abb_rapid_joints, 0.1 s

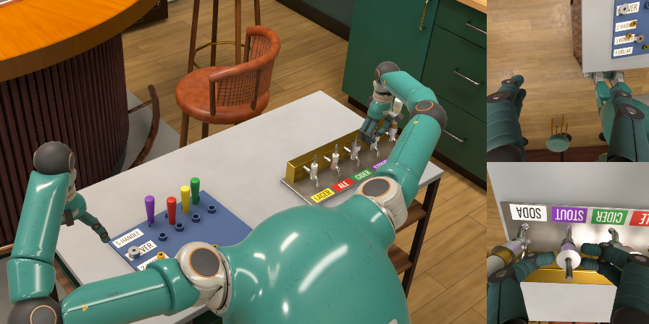R joints 99 88 -92 53 -69 80 62, 517 -614 89, 0 0 -100, -23 97 0, 34, tips 0 -26 130, 12 25 130, -12 25 130. L joints 133 124 -75 123 -58 115 -56, 276 421 307, -1 -1 -100, 0 -100 1, 126, tips 0 75 145, 12 -74 147, -12 -74 147. Torso joints 415. Base. Camera -745 634 1335, 67 -41 -62, -50 -87 4
T_ROB_R: MoveAbsJ [98.8,87.8,-92.0,52.9,-69.0,80.0,61.7], vmax, fine, tool0;
T_ROB_R: g_MoveTo 33.9;
T_ROB_R: Set_thumb [0.0,-26.1,129.7];
T_ROB_R: Set_index [11.5,25.0,130.3];
T_ROB_R: Set_middle [-11.5,24.6,130.5];
T_ROB_L: MoveAbsJ [133.2,124.3,-75.0,122.7,-58.1,115.3,-56.1], vmax, fine, tool0;
T_ROB_L: g_MoveTo 126.1;
T_ROB_L: Set_thumb [0.0,75.1,145.4];
T_ROB_L: Set_index [11.5,-74.1,146.5];
T_ROB_L: Set_middle [-11.5,-74.1,146.5];
Set_torso [415.1];
Set_base [0.0,0.0,0.0];

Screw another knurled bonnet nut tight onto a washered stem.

T_ROB_R: MoveAbsJ [98.4,87.9,-91.1,53.1,-69.4,80.3,35.6], vmax, fine, tool0;
T_ROB_R: g_MoveTo 26.3;
T_ROB_R: Set_thumb [0.0,-21.6,129.7];
T_ROB_R: Set_index [11.5,20.5,130.3];
T_ROB_R: Set_middle [-11.5,20.1,130.5];
T_ROB_L: MoveAbsJ [133.3,124.3,-74.9,122.6,-58.0,115.5,-56.1], vmax, fine, tool0;
Set_base [-0.1,0.1,0.0];
